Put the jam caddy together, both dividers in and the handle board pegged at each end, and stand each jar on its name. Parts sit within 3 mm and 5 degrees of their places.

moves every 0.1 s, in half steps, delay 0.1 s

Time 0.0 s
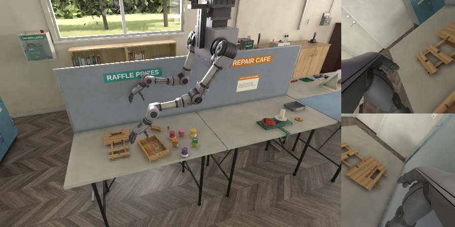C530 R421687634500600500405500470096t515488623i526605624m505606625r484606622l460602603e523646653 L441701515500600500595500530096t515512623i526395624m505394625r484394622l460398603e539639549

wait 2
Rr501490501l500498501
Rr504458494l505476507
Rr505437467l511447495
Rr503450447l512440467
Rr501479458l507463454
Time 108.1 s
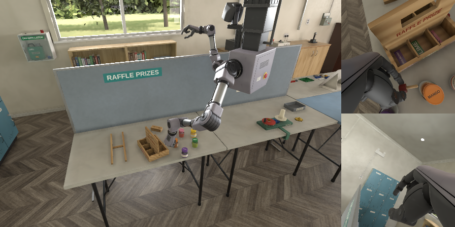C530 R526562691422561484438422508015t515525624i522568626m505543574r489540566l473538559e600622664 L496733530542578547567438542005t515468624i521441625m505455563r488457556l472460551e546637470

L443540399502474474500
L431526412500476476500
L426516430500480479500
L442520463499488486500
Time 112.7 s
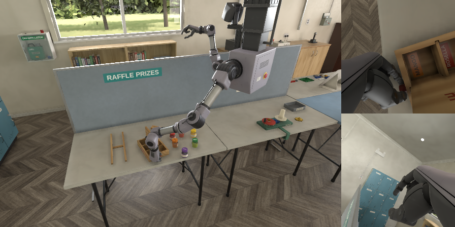C530 R526562691422561484438422508015t515525624i522568626m505543574r489540566l473538559e600622664 L472746518548566557544425549005t516468624i522441625m505456566r488458559l473461554e533654498

hold
hold
Lt501498499i500502499
Lt501500500i500501500
Lt500501500i500499500
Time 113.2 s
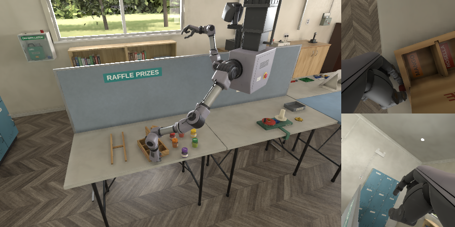C530 R526562691422561484438422508015t515525624i522568626m505543574r489540566l473538559e600622664 L472746518548566557544425549006t516469624i522441625m505456566r488458559l473461554e533654498

Li500499500
Lt500501500i500499500
Lt500501500i500498500
Lt500505500i500495500
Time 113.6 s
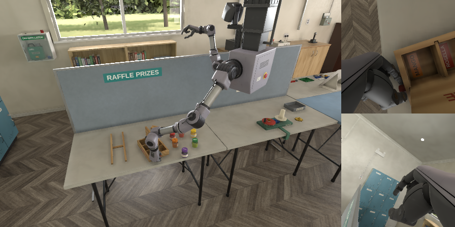C530 R526562691422561484438422508015t515525624i522568626m505543574r489540566l473538559e600622664 L472746518548566557544425549008t516470625i522439625m505456566r488458559l473461554e533654498

Lt500505500i501493500m500501504r500501503l500501503
Lm500501505r500501505l500501504
Lm500500505r500501505l500501504
Lm500500504r500501504l500501503
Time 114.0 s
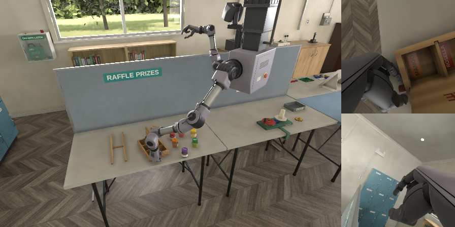C530 R526562691422561484438422508015t515525624i522568626m505543574r489540566l473538559e600622664 L472746518548566557544425549016t515475624i522432625m505456571r489459563l473462558e533654498

hold
L504500496
L509500487r500500501
L512494478
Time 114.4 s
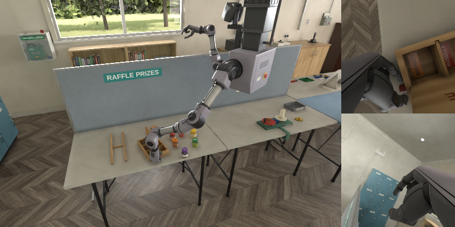C530 R526562691422561484438422508015t515525624i522568626m505543574r489540566l473538559e600622664 L473746517548566557544425549016t515475624i522432625m505457574r489460566l473463559e533653496

L512484475
L510468477
L509454481
L508452486
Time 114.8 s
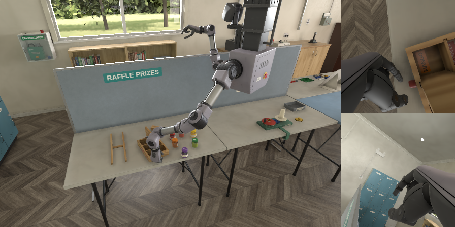C530 R526562691422561484438422508015t515525624i522568626m505543574r489540566l473538559e600622664 L475739512548567557545425549016t515475624i522432625m505457574r489460566l473463559e535646486

L507458490
L505474494
L503488497
hold
